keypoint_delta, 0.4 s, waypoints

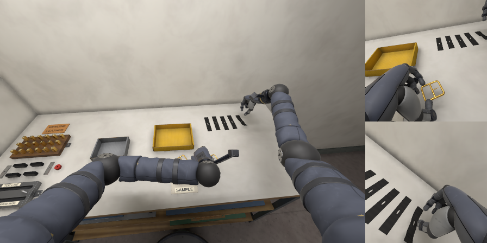R 351 544 605, -11 99 -3, -23 0 97, 12, tips 15 28 124, 15 66 125, 6 44 74, -10 40 66, -21 39 60. L 121 577 313, 39 91 17, 40 0 -92, 21, tips 17 -21 107, 17 -70 108, 6 -44 67, -10 -42 59, -21 -40 54. Base. Head 0 46. Camera 620, 0 72 69, 100 0 0

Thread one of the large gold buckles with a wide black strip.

R502522496502500496500500505t500499500i500501500m500500500r500500500l500500500 L500500500497500504501500495t500497499i501505499m500499499r500500499l501500500 B500500500 E500498
